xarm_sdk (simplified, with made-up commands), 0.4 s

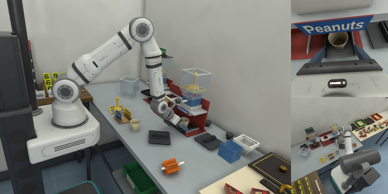R 608 -185 29, 73 -5 -68, -7 -100 0, 97. Base. Camera -147 -845 585, 56 74 -38, 82 -57 7
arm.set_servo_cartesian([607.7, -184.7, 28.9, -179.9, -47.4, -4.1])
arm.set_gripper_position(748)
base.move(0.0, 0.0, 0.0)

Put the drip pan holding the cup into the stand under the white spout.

arm.set_servo_cartesian([635.6, -186.2, 25.9, -180.1, -47.2, -3.8])
arm.set_gripper_position(673)
